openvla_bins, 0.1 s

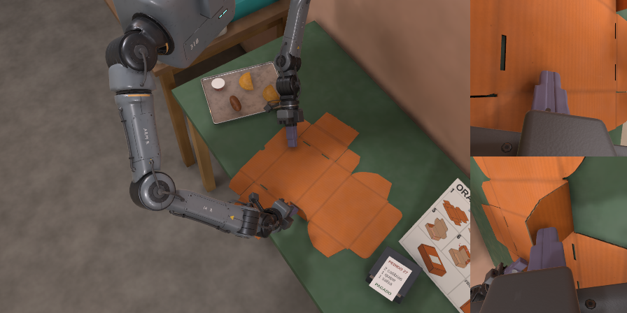R 184 171 1712, 56 -12 82, -41 82 39, 0. L 204 -46 1901, 9 99 10, -68 13 -72, 0. Base. Camera 1618, -7 -53 -85

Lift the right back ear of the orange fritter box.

119 136 120 130 129 127 109 128 128 128 128 128 128 0 128 128 128
